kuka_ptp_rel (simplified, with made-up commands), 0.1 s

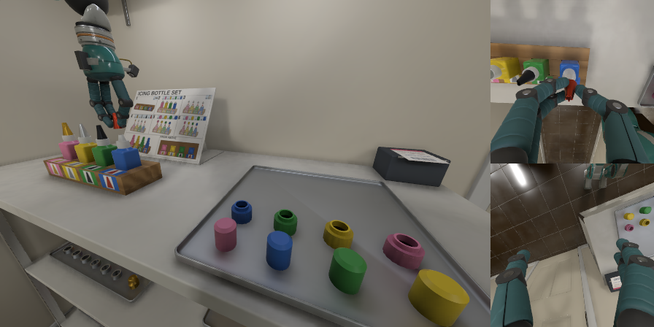R joints -15 141 45 87 -44 97 117, 398 -317 367, 1 0 -100, 0 100 0, 126, tips 0 -75 146, 12 74 147, -12 74 147. L joints 58 124 -60 106 -64 76 -72, 302 552 169, 0 -1 -100, 31 -95 1, 8, tips 0 12 145, 12 -13 146, -12 -12 147. Torso joints 473. Base. Head 39 20. Camera 180 59 206, 73 59 -34, 63 -78 0

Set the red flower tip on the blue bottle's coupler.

L: PTP_REL {A1 -0.03, A2 0.09, A3 -0.10, A4 0.04, A5 0.03, A6 -0.12, A7 -0.09}
L: GRIP(0.0)
